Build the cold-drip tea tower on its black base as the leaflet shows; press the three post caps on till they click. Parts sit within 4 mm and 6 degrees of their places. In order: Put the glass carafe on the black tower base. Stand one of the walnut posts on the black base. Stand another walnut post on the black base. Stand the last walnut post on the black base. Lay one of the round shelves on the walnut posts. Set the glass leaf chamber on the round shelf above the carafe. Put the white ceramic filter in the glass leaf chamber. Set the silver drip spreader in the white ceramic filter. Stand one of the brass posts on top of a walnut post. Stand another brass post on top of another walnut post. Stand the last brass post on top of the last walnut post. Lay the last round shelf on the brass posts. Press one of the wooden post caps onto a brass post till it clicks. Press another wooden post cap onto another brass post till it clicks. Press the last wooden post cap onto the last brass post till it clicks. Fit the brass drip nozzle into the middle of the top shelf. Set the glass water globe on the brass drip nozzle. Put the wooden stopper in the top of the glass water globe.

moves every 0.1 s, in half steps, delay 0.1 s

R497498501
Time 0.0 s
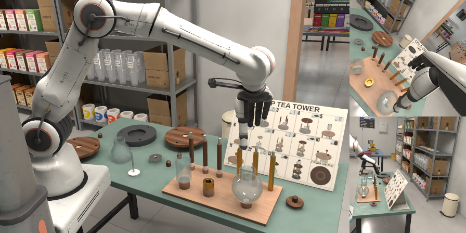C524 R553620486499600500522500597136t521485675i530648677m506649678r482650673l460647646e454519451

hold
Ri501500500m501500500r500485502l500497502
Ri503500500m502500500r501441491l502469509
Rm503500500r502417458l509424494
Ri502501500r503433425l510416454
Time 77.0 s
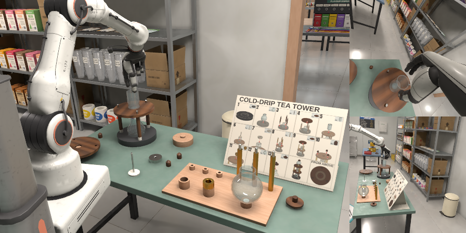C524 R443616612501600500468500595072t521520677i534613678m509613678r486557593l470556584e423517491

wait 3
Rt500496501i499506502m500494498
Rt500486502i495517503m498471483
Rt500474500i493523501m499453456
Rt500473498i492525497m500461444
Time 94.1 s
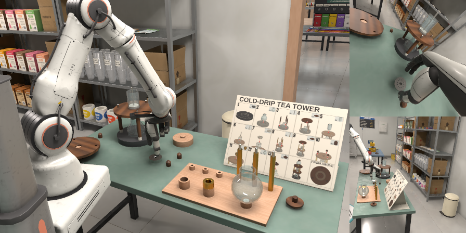C524 R470669554499600500474500597076t521517677i533615678m509615678r486557594l469555585e442520484

hold
R500498500
hold
R498502499t500503500i500497500m500497500
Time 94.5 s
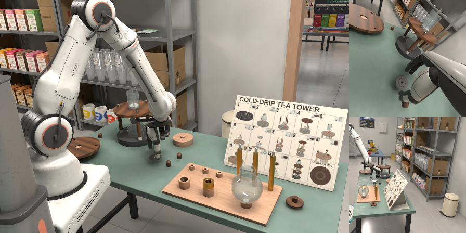C524 R470671555500600500474500597076t521517677i533615678m509615678r486557594l469555585e443521485

R498514499t500505500i500495500m500495500
R498530499501500498500t500505500i500495500m500495500
R498536499t500504500i500495500m500495500
R498532499t500504500i500495500m500495500
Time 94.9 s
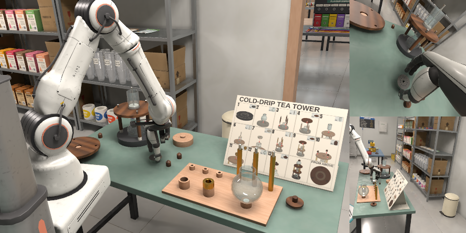C524 R470676555500600500474500597067t521522677i533610678m509610678r486557594l469555585e445523487

R500518500t500504500i500495500m500495500
Rt500504500i500495500m500495500
Rt500504500i500495500m500495500
Rt500504500i500495500m500495500
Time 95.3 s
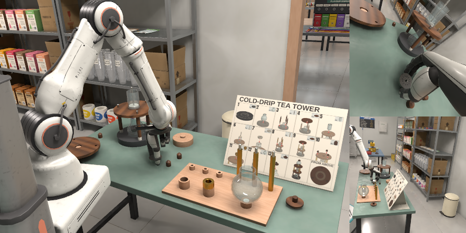C524 R470680555500600500474500597055t522527677i533604678m509603678r486557594l469555585e448525489

Rt500504500i500494500m500495500
Rt500499500i500494500m500499500
Rt500505499i500498499m500498499r500500499l501500499
Rt501512498i499497499m500496498r500500496l501501496
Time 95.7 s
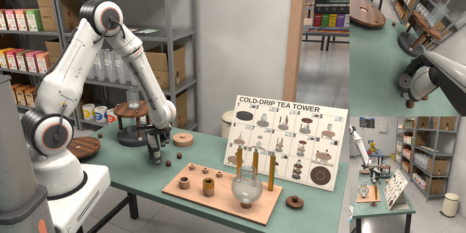C524 R470680555500600500474500597051t521527677i534599679m509600678r486557594l469555585e447525489

Rt501517497i499495498m500494498r500500496
Rr500500496l501501496
Ri499492498m500492498r500500496l501501496
Rt501515498r500500496
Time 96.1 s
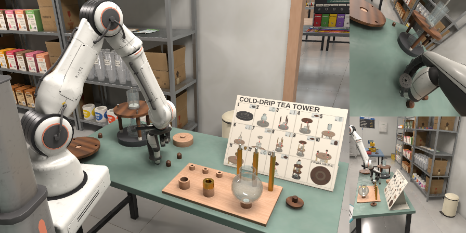C524 R470680555500600500474500597048t521530676i533600678m509600678r486557589l470557580e447525489

R498494499r500501496l500501497
R496478502r500501496l500501497
R495458509
R490434522r500501496l500501497
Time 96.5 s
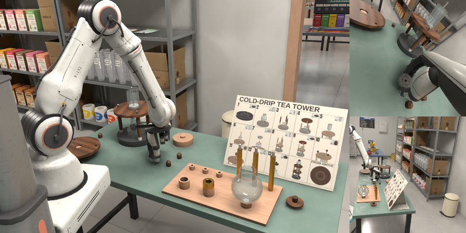C524 R470677555500600500474500597048t521530677i533599678m509599678r486558584l470558575e446524488

R483414537
R478402545
R477402547r499502499l500501499
R477402552
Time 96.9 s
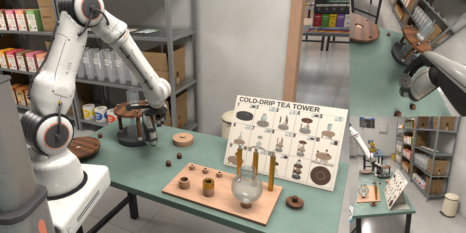C524 R466658563501600500474500597048t521530677i533599678m509599678r486558581l469559573e436517483

R474402552
R473402554r500502499
R473404551
R472406553
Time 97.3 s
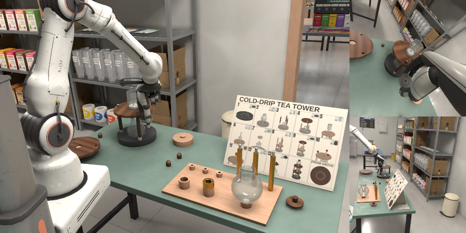C524 R461637575501600500474500597048t521530677i533599678m509599678r486561580l469560572e427512477

R469408554
R464412558
R461414563
R460424569
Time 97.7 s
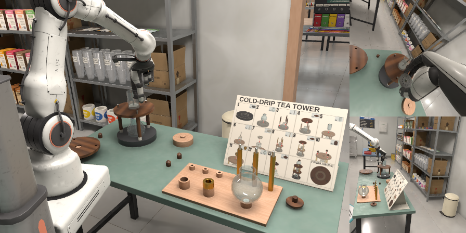C524 R454618588501600500474500597048t521530677i533599678m509599678r486561579l469560572e421510475

R460438576
R461460584
R465484581
R477506560
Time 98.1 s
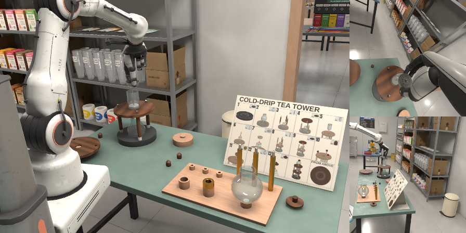C524 R445607605501600499474501597048t521530677i533599678m509599678r486561579l469560572e420512482

R488516537
R496514514
hold
hold
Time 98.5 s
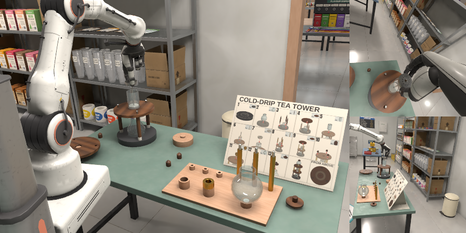C524 R443609613501600499474501597048t521530677i533599678m509599678r486561579l469560572e421516489

hold
hold
hold
R502500497499500497500
R502504497500500496500
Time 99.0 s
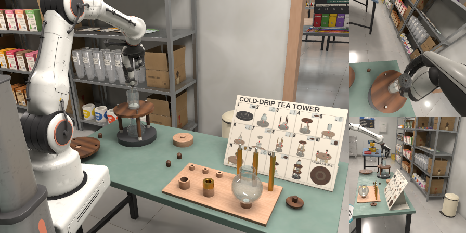C524 R443609613501600500474500597048t521530677i533599678m509599678r486561579l469560572e421516489

R502510497500500496500
R499512497
R499516497
R499518497
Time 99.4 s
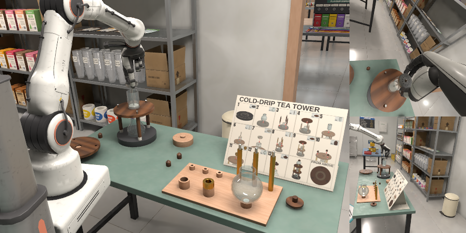C524 R443612612503600500474501597048t521530677i533599678m509599678r486561579l469560572e421516489

R501522498
R501526498
R501524498
R499516497
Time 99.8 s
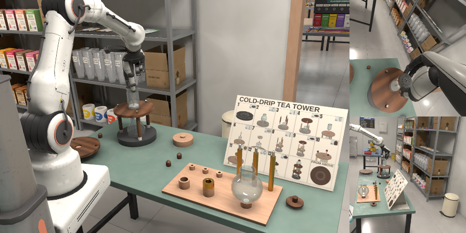C524 R443617612503600500474501597048t521530677i533599678m509599678r486561579l469560572e422517491

R499506497
Rt502515497
hold
hold
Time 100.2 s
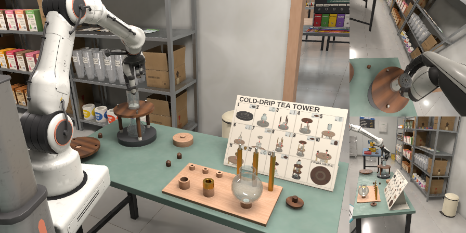C524 R443619612503600500474501597048t521530677i533599678m509599678r486561579l469560572e422517491

Rt501508499i500496500m500496499
Rt499500500i500499500m500500501
R501502498t500499500i500501500m500501500
Rt500499500i500502500m500502500
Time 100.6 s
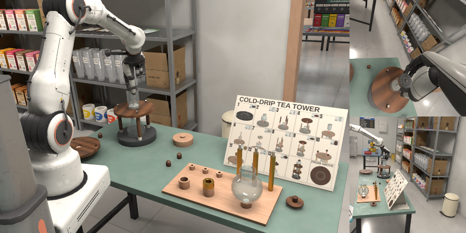C524 R443619612503600500474501597050t521529677i534600678m509600678r486561579l469560572e422517491

R499500497t500498500i500503500m500502500
R499498497t500498500i500503500m500503500
Rt500492500i500508500m500509500r500497504l501497503
Rt500493500i500509500m500510500r500496505l500498504
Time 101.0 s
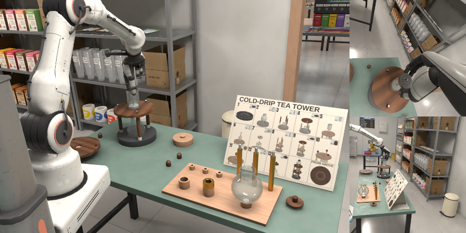C524 R443620612503600500474501597056t521526677i534604678m509603678r486561580l469560572e422517491

Rt500496500r500497509l501497508
Rr500499507l500499505
Rr500500506
Rr500500503l501500502
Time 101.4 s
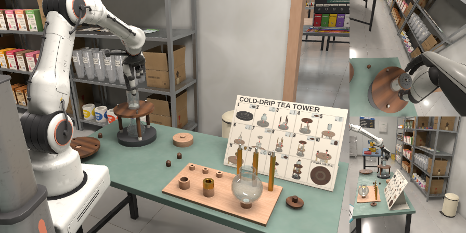C524 R443620612503600500474501597070t521521677i534612678m509612678r486557589l469556580e422517491

R501490498r500500503l501500502
R501476498r500500503l501500502
R499466497l500500503
R499466497
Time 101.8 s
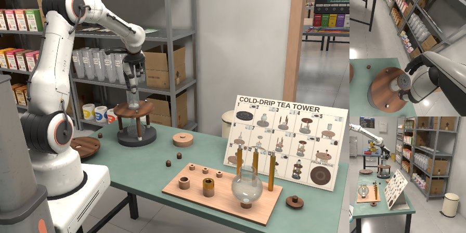C524 R443617612503600500474501597070t521521677i534612678m509612678r486557593l470556582e422517491

R499474497l500499502
hold
hold
hold
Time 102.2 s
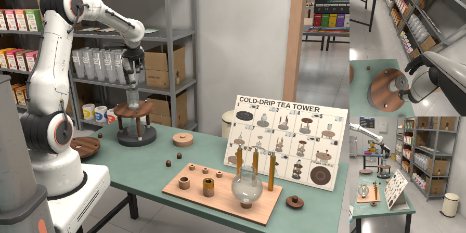C524 R443613612503600500474501597070t521521677i534612678m509612678r486557594l469555585e421516489

hold
R509484489t500503500i500497500m500497500
R520470477500502500500t500509500i500492500m500491500
R541466457t500512500i500488500m500487500
R559474437500502500500t500511500i500488500m500487500
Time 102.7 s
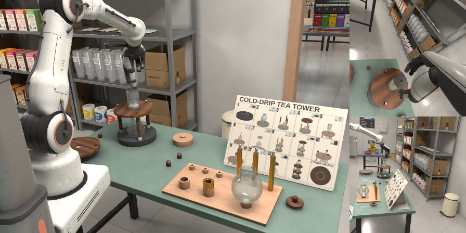C524 R445610610503600500475501597063t521524677i534608678m509608678r486557594l469555585e421515487

R573484426499504502500t500509500i500495500m500494500
R575492423499504502500t500503500i500495500m500496500
R576500421t500503500
R576504421499502502500t500502499m500497499r500500499l501500499
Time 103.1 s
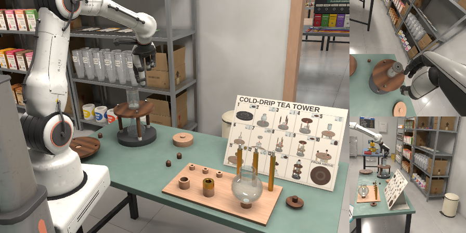C524 R459606596503600501477500597039t522536677i534597678m509597678r486557594l469555585e422511478

R576506421497504501500t500502500m500499500r499500500l501500500
R577508419
R576512421497502501500
R577516422
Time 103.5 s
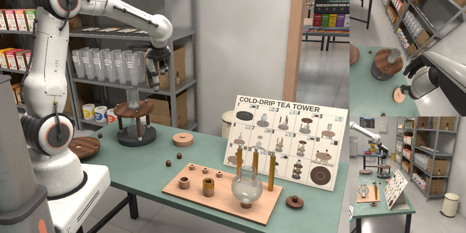C524 R476607579502600501479500598035t522538677i534595678m509595678r485557594l470555585e424510472

R577520422497502501500r501500500
R575520423
R575522423498502499500
R576524424
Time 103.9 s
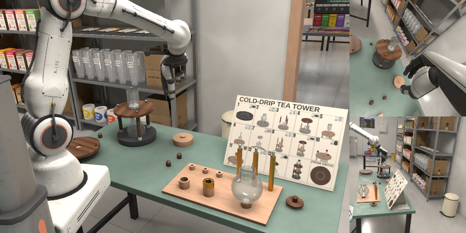C524 R492611563501600501480499598035t522538677i534595678m509595678r486557594l470555585e429510469

R575526426
R575528426497500501500
R574526427
R577526427
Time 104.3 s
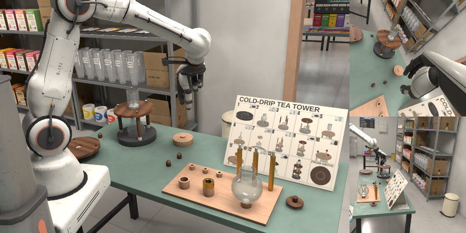C524 R508617547501600501481499598035t522538677i534595678m509595678r486557594l470555585e437513468

R575526426
R574524427
R576524428
R574524427
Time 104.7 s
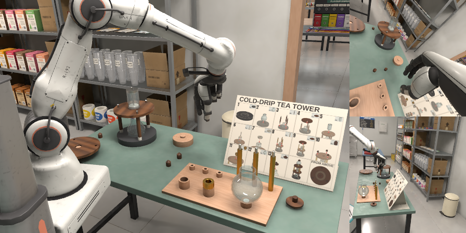C524 R525622531500600501481499598035t522538677i534595678m509595678r486557594l470555585e448517466

R573524429
R573526429498502499500
R569526433
R562524441
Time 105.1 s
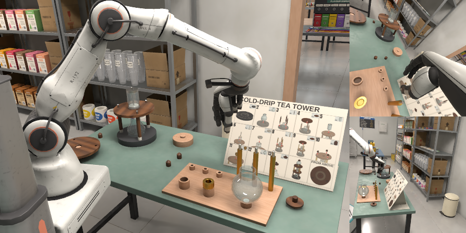C524 R542628515500600501481499598035t522538677i534595678m509595678r486557594l470555585e460524463

R546520457498500499500
R528518472
R511510488
hold
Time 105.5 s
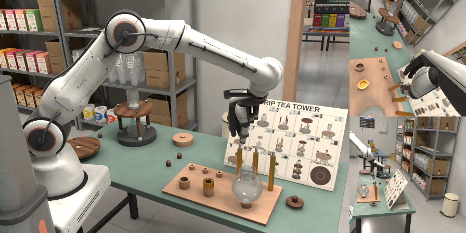C524 R553633505499600500482499598035t522538677i534595678m509595678r486557594l470555585e469532460

hold
hold
hold
hold
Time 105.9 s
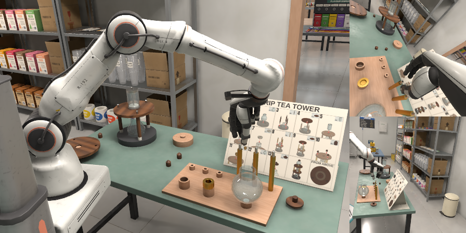C524 R553633505500600500482500598035t522538677i534595678m509595678r486557594l470555585e469532460

R497498501
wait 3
R496516500t500506500i500495500m500494500
R496534500
R497552501502500501500t500506500i500495500m500494500
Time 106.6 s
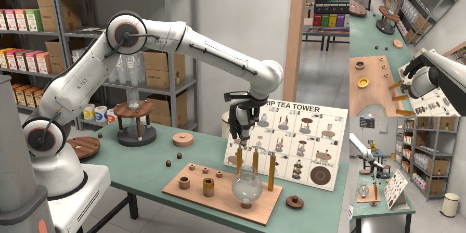C524 R553636505500600500482500598029t522541677i534592678m509591678r486557594l470555585e469532460

R500556500t500505500i500495500m500494500
R498552499t500505500i500495500m500494500
R498536499t500505500i500495500m500494500
R496518500t499505500i500495500m500494500
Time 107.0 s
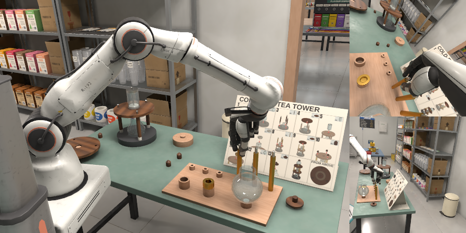C524 R553647505499600501482499598015t522548677i534586678m509583678r486557594l470555585e473536460

Rt499505500i500494500m500494500
Rt500501500i500494500m500494500
Rt501506498i499498499m500497498r499500499l500500499
Rt502513496i498497498m500496497r500500496l500500497
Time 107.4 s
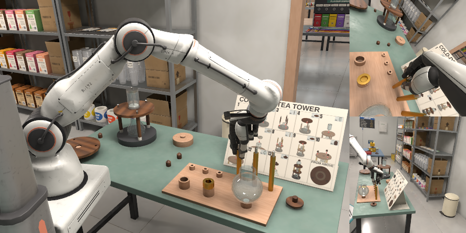C524 R553649505500600501482499598009t521549678i534580679m509578679r486557594l470555585e474537460

Rt502518494i498495497m500495496r500500496l501500496
Rt501516495i499493497r500500496l501501496
Ri499491497m500493497r500500496l501501496
R498494499r500500496l501501496
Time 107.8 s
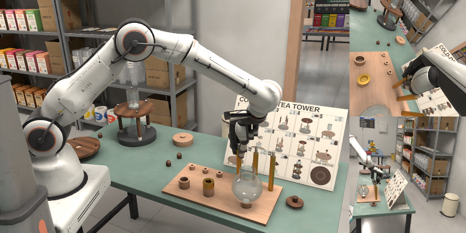C524 R553649505500600501482499598006t522553676i534582678m509578678r486557589l470556580e474537460

R498478499m499493497r500501496l500501497
R498462499r500501496l500501497
R496458502
R491462508r499501496l500501497
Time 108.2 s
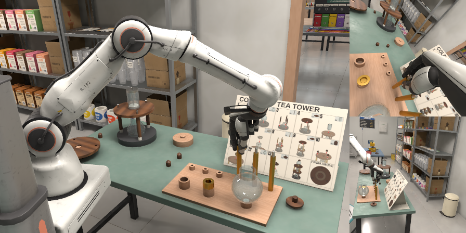C524 R553644505500600501482499598006t522553676i534582678m508577678r486558584l470557576e472535460

R478466526
R463470544
R446468561t501515495r500502498l500501499
R438466571
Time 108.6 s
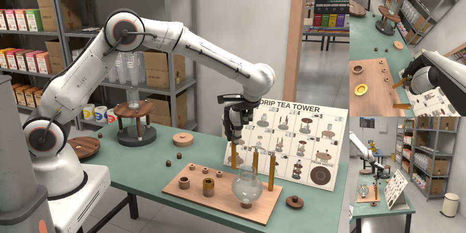C524 R547637512500600500482500598006t522553676i534582678m508577678r486558581l469558573e468530462

R434466578
R433468577
R433468577
R434468578
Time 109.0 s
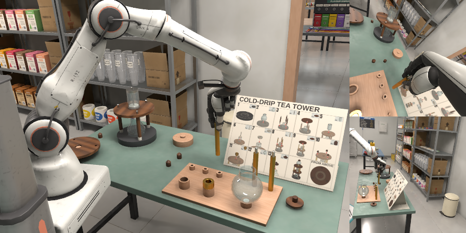C524 R533630529500600500482500598005t522553676i534582678m508577678r486560580l469559573e457523467

R434470578
R434468578503500502500
R432468578
R434468578i498490497m500495498r499502499
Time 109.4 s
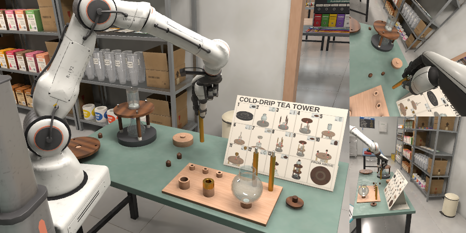C524 R519624546500600500482500598005t522553676i534582678m508577678r486560580l469559573e448518471

R436468579503500499500
R436468579
R437466577
R439466578
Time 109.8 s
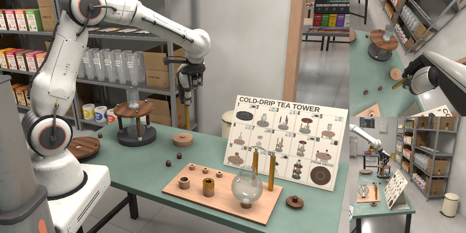C524 R505618564500600501482499598005t522553676i535582678m509578678r485561579l469559572e440515474

R441464579504500500500
R440464581
R441466579
R441470582
